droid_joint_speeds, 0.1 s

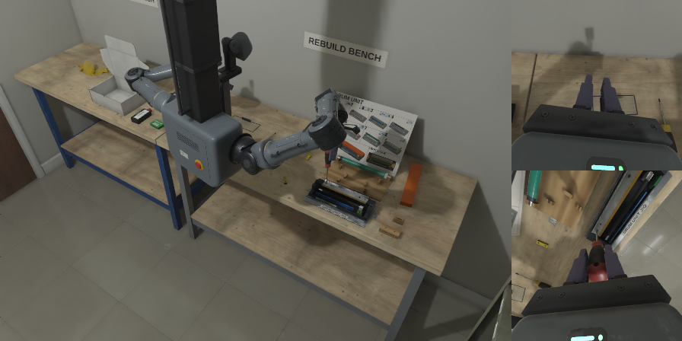R joints -9 129 19 125 -71 35 0, 366 -371 209, 0 0 -100, -63 -78 0, 31. L joints 35 90 -20 136 -64 -24 -50, 485 379 192, 77 0 -64, 0 -100 0, 18. Torso joints 348. Base. Camera -792 -1054 1316, 53 52 -67, 69 -73 -2

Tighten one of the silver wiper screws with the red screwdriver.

[-0.04, -0.08, 0.09, -0.02, -0.12, -0.02, 2.11, 0.77, 0.01, -0.03, 0.01, 0.00, -0.03, -0.01, 0.00, 0.80, -0.001, 0.000, 0.000, 0.00]
